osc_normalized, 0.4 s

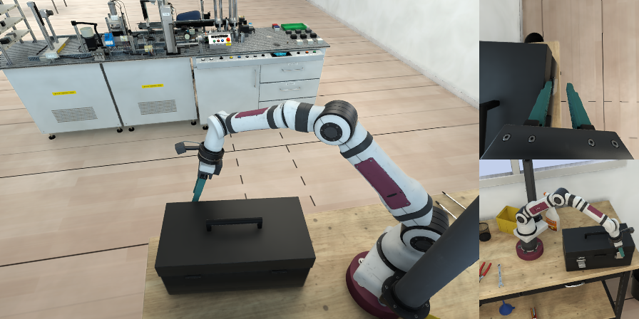R 508 227 164, 13 34 -93, 74 -65 -13, 30. Camera 48 498 775, 53 -52 -67, -70 -71 0

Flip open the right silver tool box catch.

[0.039, -0.033, -0.084, 0.067, 0.049, -0.013, 0.25]
